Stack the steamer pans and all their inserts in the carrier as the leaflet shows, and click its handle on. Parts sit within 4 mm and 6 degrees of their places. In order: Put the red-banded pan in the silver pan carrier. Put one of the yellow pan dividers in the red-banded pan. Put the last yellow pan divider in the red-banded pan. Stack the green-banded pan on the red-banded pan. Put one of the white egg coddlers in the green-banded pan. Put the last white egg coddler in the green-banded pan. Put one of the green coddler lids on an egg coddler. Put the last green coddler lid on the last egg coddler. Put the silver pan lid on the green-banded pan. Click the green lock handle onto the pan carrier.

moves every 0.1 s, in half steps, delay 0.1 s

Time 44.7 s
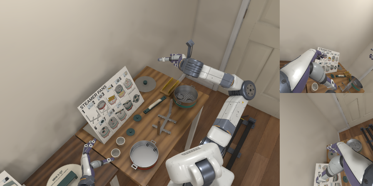C550 R532689461420533551561541568096t515488623i521606624m504606625r487607622l472604602e622710421 L455728354559532574572519434096t515512623i521394624m504394625r487393622l472396602e448793265

hold
R500496500 L500496500
R500488500e500486500 L500486500e500488500
R500474500e500474500 L500474500e502474498
R500462500e500462500 L500462500e502462498
R500452498e500454500 L500454500e498454502
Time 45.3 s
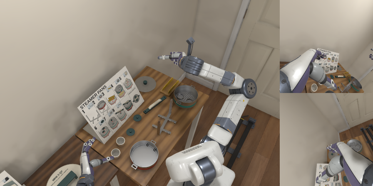C550 R532684461420533551561541568096t515488623i521606624m504606625r487607622l472604602e622705421 L455723354559532574572519434096t515512623i521394624m504394625r487393622l472396602e448787265

R500444498e498446498 L500444500e491448507
R500450500e500452498 L500450500e493452505
R500456502e500458500 L500456500e498458500
R500460502e500460500 L500460500e500460498
R500462500e500462500 L500462500e502462498
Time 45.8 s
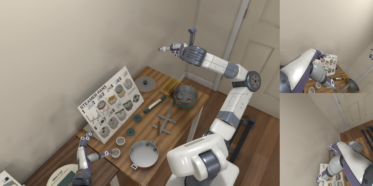C550 R532671461420533551561541568096t515488623i521606624m504606625r487607622l472604602e622692420 L455710354559532574572519434096t515512623i521394624m504394625r487393622l472396602e447775266

R500460500e500460500 L500462500e502462498
R500460500e500460500 L500460500e502460500
R500456500e500458500 L500456500e500456500
R500456500e500458500 L500456500e500456500
R500460500e500460500 L500460500e500460498
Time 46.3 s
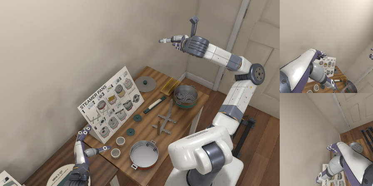C550 R532660461420533551561541568096t515488623i521606624m504606625r487607622l472604602e622683420 L455700354559532574572519434096t515512623i521394624m504394625r487393622l472396602e447766266

R500462500e502460500 L500462500e500460500
R500462500e502462500 L500462500e502462500
R500466500e502466502 L500466500e505464497
R500476500e502474502 L500474500e509472493
R500488500 Le507486495
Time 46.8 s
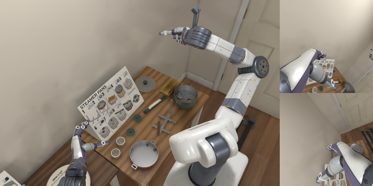C550 R532651461420533551561541568096t515488623i521606624m504606625r487607622l472604602e622672420 L455690354559532574572519434096t515512623i521394624m504394625r487393622l472396602e447755266

hold
L500500500
hold
hold
hold
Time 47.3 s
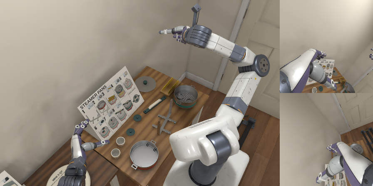C550 R532650461420533551561541568096t515488623i521606624m504606625r487607622l472604602e622670421 L455689354559532574572519434096t515512623i521394624m504394625r487393622l472396602e448753265

B500494497
B500481490
B500466482
B501454475
B502446471
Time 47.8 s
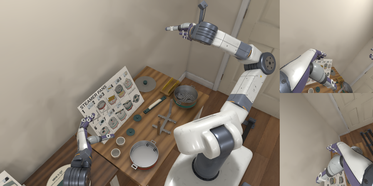C550 R547649471423533555564540565096t515488623i521606624m504606625r487607622l472604602e636670427 L465689368563532571569519430096t515512623i521394624m504394625r487393622l472396602e454753281

B502444470
B504447472
B505456476
B503467482
B502481490
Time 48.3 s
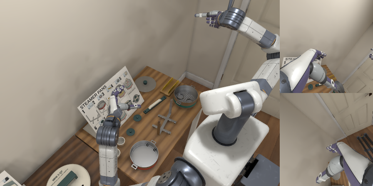C550 R580650494428533562569541559096t515488623i521606624m504606625r487607622l472604602e660671439 L488689399569533564562518424096t515512623i521394624m504394625r487393622l472396602e467753309

hold
hold
hold
hold
hold
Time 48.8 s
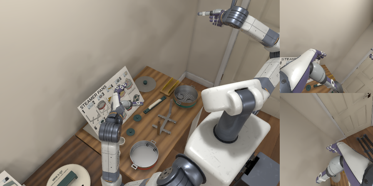C550 R581649494429533563570540559096t515488623i521606624m504606625r487607622l472604602e665670441 L489689400570532564562519423096t515512623i521394624m504394625r487393622l472396602e469753314

hold
hold
hold
hold
hold
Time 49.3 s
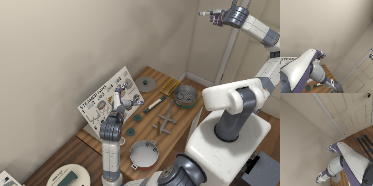C550 R582650495429533563570541558096t515488623i521606624m504606625r487607622l472604602e665670441 L490689401570532564561519423096t515512623i521394624m504394625r487393622l472396602e469753314

hold
R500504502
R492508501497496504500
R480514497492492509500
R471520491487488516500
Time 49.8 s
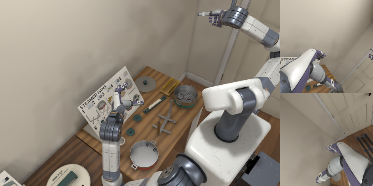C550 R580651495426532560567544559096t515488623i521606624m504606625r487607622l472604602e665671442 L490689401570532564561519423096t515512623i521394624m504394625r487393622l472396602e469753314

R462526487482484521500
R454532484477482527500
R447536479472480532500
R440538470465478539500
R438534461458476544500
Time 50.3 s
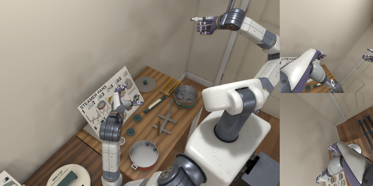C550 R566660488411521540542573554096t515488623i521606624m504606625r487607622l472604602e665676443 L490689401570532564561519423096t515512623i521394624m504394625r487393622l472396602e469753314

R437528453451476548500
R438522449442478555500
R442512446433482558500
R451498445424484562500
R462486449418486565500
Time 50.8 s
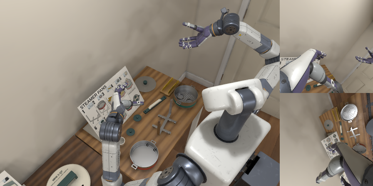C550 R550663474403488520489599506096t515488623i521606624m504606625r487607622l472604602e666685444 L490689401570532564561519423096t515512623i521394624m504394625r487393622l472396602e469753314

R475474459410488566500
R486464473402492564500e507548493
R499458494396496565500e510544488
R514460515390498564500e509548485
R528464535384500563500e514550480
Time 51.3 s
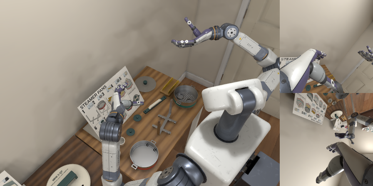C550 R547653469417461539445554436096t515488623i521606624m504606625r487607622l472604602e667696443 L490689401570532564561519423096t515512623i521394624m504394625r487393622l472396602e469753314

R539478557382500561500e510548479
R548494575378504558500e510548477
R556516589379506556500e513546474
R561540594379508556500
R561564594379510552500
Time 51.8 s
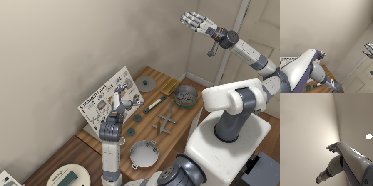C550 R561655491436494576447432450096t515488623i521606624m504606625r487607622l472604602e671710435 L490689401570532564561519423096t515512623i521394624m504394625r487393622l472396602e469753314

R562582586384510551500
R562602574388512548500e512536466
R559614559393514543500e510536465
R553622544396516539500e512528466
R547624524403516534500e512520467
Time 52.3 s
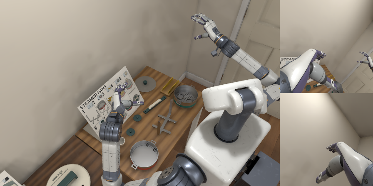C550 R576680509436540566480409536096t515488623i521606624m504606625r487607622l472604602e674717428 L490689401570532564561519423096t515512623i521394624m504394625r487393622l472396602e469753314

R541620509411516532500e514516468
R537614496418516527500
R533604485427516522500
R528592478434514519500
R522580475442512517500e508504479
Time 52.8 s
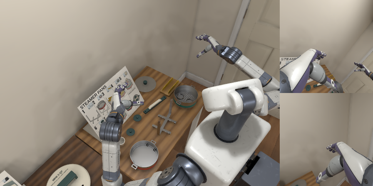C550 R586712507429562534509459591096t515488623i521606624m504606625r487607622l472604602e677723419 L490689401570532564561519423096t515512623i521394624m504394625r487393622l472396602e469753314

R519566475451510512500
R514552476460508507500
R510536479471506505500
R507524485481504503500
R503512492489502502500
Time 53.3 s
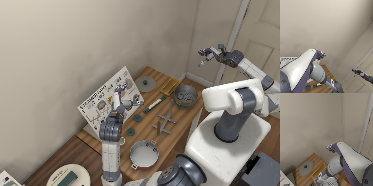C550 R589727501425564516519497598096t515488623i521606624m504606625r487607622l472604602e679724415 L490689401570532564561519423096t515512623i521394624m504394625r487393622l472396602e469753314

R502504498
hold
hold
L500524502498504502500t500498501i500502501m500502500r500502500l500502501
L499552504493510505500t500489501i500512501m500512500r500512500l500509505
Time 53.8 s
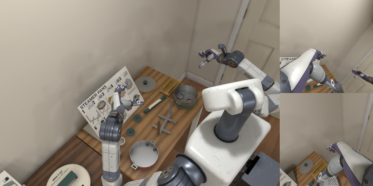C550 R590728500425564514519500598096t515488623i521606624m504606625r487607622l472604602e679724414 L490691402570533563560519423096t515511623i521395624m504394625r487394622l472396603e470754313

R498500500 L499576504489516506500m500512500r500512500l500508504
L499590504486520508500t500487500i500511500m500512500r500512500l501507503
L501598506486520508500t500488500i500511500m500512500r500512500l501511503
L501602508486520508500t500487500i500512500m500512500r500512500l500513502e523518471
L501604508484520509500t500486500i500511500m500512500r500512500l499510500e520514479
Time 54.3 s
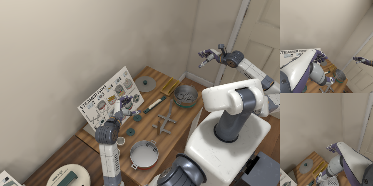C550 R590728500425564514519500598096t515488623i521606624m504606625r487607622l472604602e679724414 L490715402577544546545512412061t515491624i521416626m504415625r488415622l473416611e475759304

L501600506486520510500t500488500i500511500m500512500r500512500l499506499
L501602506486522510500t500490500i500512500m500512500r500512500l500508499
L499600506486520508500t500499500i500501500m500501500r500506500l500505500
L499602508485520507500t501489498i500507499m500503499r500505500l500506500
L501602508484520509500t500497500i500504500m500504500
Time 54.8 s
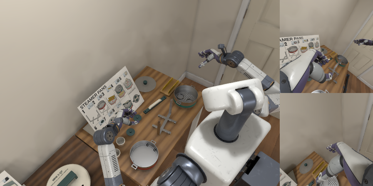C550 R590728500425564514519500598096t515488623i521606624m504606625r487607622l472604602e679724414 L491740403580554526528504404038t515480624i521427626m504426625r488429622l473426609e478761300

L503602509486520510500t500497500
L503602507486522510500t500491498i500506499m500503499
L503602507486522510500t502473491i499515495m500507497
L501602508486520510500t500502501i500499500m500500501
L501598508486518510500t499511503m500498501
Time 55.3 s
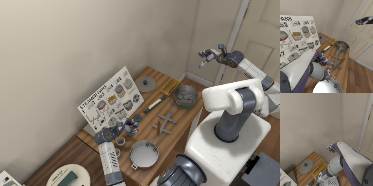C550 R590728500425564514519500598096t515488623i521606624m504606625r487607622l472604602e679724414 L491771405578563500507491401006t516459620i520441623m504435624r488431622l472429609e478761305

L503590507486518508500
L501572504491514507500m500499500
L501550504493510505500i500499500
L502526502
L500508500
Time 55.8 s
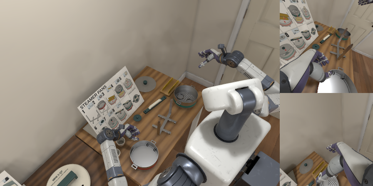C550 R590728500425564514519500598096t515488623i521606624m504606625r487607622l472604602e679724414 L492788405574566485496483402027t515474624i521432625m504432625r488431622l472429609e478761311

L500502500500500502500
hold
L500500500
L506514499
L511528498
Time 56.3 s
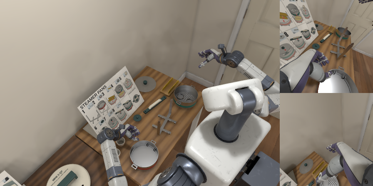C550 R590728500425564514519500598096t515488623i521606624m504606625r487607622l472604602e679724414 L492789405573566485496483402027t515474624i521432625m504432625r488431622l472429609e478761311

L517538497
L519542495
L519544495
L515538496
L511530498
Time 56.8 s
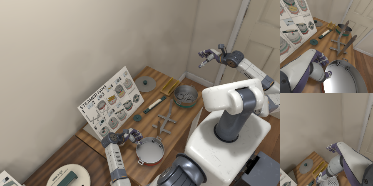C550 R590728500425564514519500598096t515488623i521606624m504606625r487607622l472604602e679724414 L496800404574566485496483402027t515474624i521432625m504432625r488431622l472429609e483764310

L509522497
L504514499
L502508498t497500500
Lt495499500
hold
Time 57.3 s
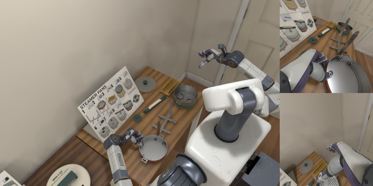C550 R590728500425564514519500598096t515488623i521606624m504606625r487607622l472604602e679724414 L498803404573566486496483402029t519476625i521431625m504432625r488431622l472429609e484764309

L500502498t494499500i500502500
L500486498t493499499
L500468498t493498499
L498450500t495498499
L500442500t501500500
L500450500t503501500
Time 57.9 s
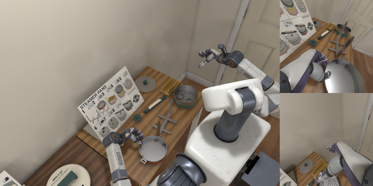C550 R590728500425564514519500598096t515488623i521606624m504606625r487607622l472604602e679724414 L498793404573567486496483402027t512474624i521432625m504432625r488431622l472429609e482763308

L500462500i500499500
L500478500
hold
hold
hold
L498500500500492500500
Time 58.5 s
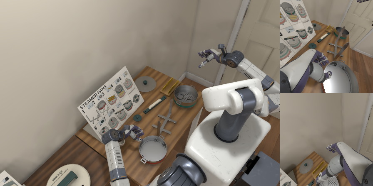C550 R590728500425564514519500598096t515488623i521606624m504606625r487607622l472604602e679724414 L498788404573566485496483402028t514475624i521432625m504432625r488431622l472429609e480762308

L496500501500482500500e515512482
L496502499500474500500
L496500499500468500500
L494500499500466500500
L494502501500466500500
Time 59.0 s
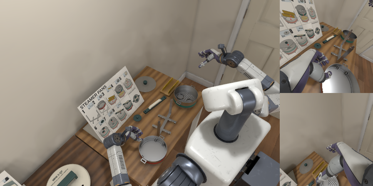C550 R590728500425564514519500598096t515488623i521606624m504606625r487607622l472604602e679724414 L496788405575566501517483403028t514475624i521431625m504432625r488431622l472429609e484765303

L496502501500466500500
L496500501500468500500
L498498500500474500500
L500500500502482500500
hold
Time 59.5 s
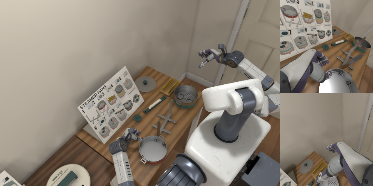C550 R590728500425564514519500598096t515488623i521606624m504606625r487607622l472604602e679724414 L495788406572566522543483411028t514475624i521431625m504432625r488431622l472429609e491768295

L498500502500498500500
L498500502
hold
hold
hold
L506514501
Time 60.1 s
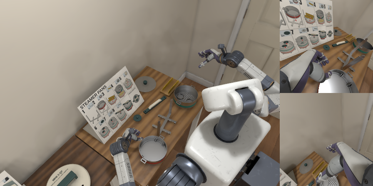C550 R590728500425564514519500598096t515488623i521606624m504606625r487607622l472604602e679724414 L495788406571566524545483412028t514475624i521431625m504432625r488431622l472429609e492768294

L513530504
L517540505
L517542505
L517544505
L517540505
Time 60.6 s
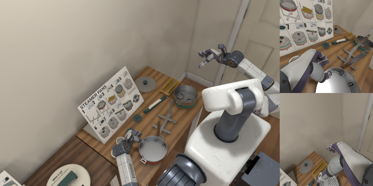C550 R590728500425564514519500598096t515488623i521606624m504606625r487607622l472604602e679724414 L498796407571566523545483412028t514475624i521431625m504432625r488431622l472429609e495770294

L514532502
L508522501
L504510501
hold
L500500500
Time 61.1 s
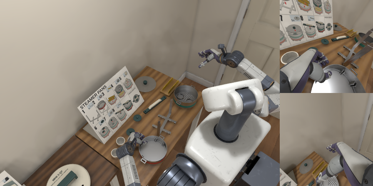C550 R590728500425564514519500598096t515488623i521606624m504606625r487607622l472604602e679724414 L501803408571566523545483412028t514475624i521431625m504432625r488431622l472429609e498771295

hold
Lt501496500i500505500m500505500r500505500l500505500
hold
Li500505500m500505500r500505500l500505500
Lt500497500i500505500m500505500r500505500l500506500
Li500505500m500505500r500505500l500506500
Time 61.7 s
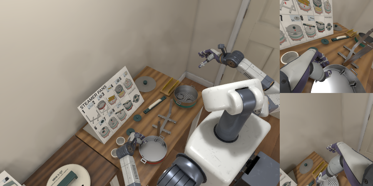C550 R590728500425564514519500598096t515488623i521606624m504606625r487607622l472604602e679724414 L501803408571566523545483412019t515471624i521437625m504437625r488437622l472435609e498771295

Lt500497500i500505500m500505500r500505500l500506500
Lt500497500i500505500m500505500r500505500l500506500
Lt500497500i500505500m500505500r500505500l500506500
Lt500496501i500506500m500505500r500506500l501505500
Li500506500m500500499r500505500
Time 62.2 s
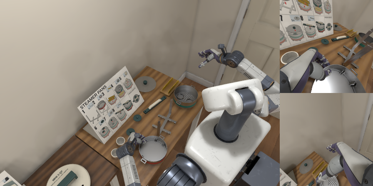C550 R590728500425564514519500598096t515488623i521606624m504606625r487607622l472604602e679724414 L501803408571566524545483412006t515466624i521446626m504445626r487446622l472445610e498771295

Lt500495500
Lt500493499i500502499m500498500
L500498500t500497500i500504499r500503500l500503500
L500486500t501492498i500507498m500502500r500504500l500504500
L500468500t502484494i499510496m500504498
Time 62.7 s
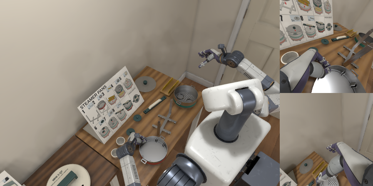C550 R590728500425564514519500598096t515488623i521606624m504606625r487607622l472604602e679724414 L501803408571566523545483412003t515464625i521449626m504444625r487450622l473448610e498771295

L500452502t502479492i499512496m500505498r501504498
L500446500r501506497
L500446500i498510496m500502499r502509496
L500454500t503481492r502508496
L500472500498500498500t504480492
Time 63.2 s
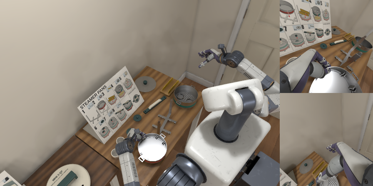C550 R590728500425564514519500598096t515488623i521606624m504606625r487607622l472604602e679724414 L501791408571567524545484412000t514463625i521451625m504448624r487449623l473451610e496770295

Li499508497
hold
hold
L500474500
L500446500
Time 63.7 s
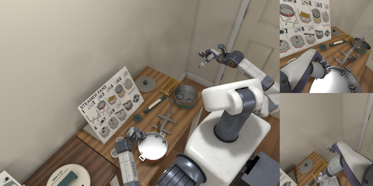C550 R590728500425564514519500598096t515488623i521606624m504606625r487607622l472604602e679724414 L501787408571566524545483412000t514463624i520451625m504448624r487449623l473451610e495769295

L498422502
L500408502498500500500
L505400509
L508400522496498497500
L519416546496494497500e488492583
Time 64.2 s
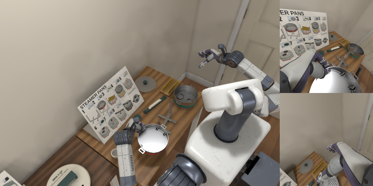C550 R590728500425564514519500598096t515488623i521606624m504606625r487607622l472604602e679724414 L502763410571566524546483413000t514463624i520451625m504448624r487449623l473451610e487767304

L527434568494490499500t505480493i500508497m501500500
L534460585492488499500
L539484594492486499500e491474588
L540498596494486497500e471460574
L537504594494486499500e464452571
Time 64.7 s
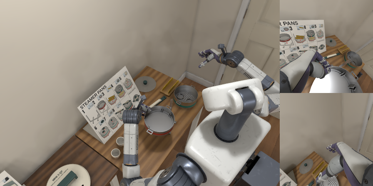C550 R590728500425564514519500598096t515488623i521606624m504606625r487607622l472604602e679724414 L511753432569567528555477419000t514463624i521451625m505447624r487449623l473451610e485761328

L535514593492484499500e473454573
L534526589494486499500e502468569
L528546572496488497500e526492547
L522562550496492497500t506481493m499501500r501508496
L510562524
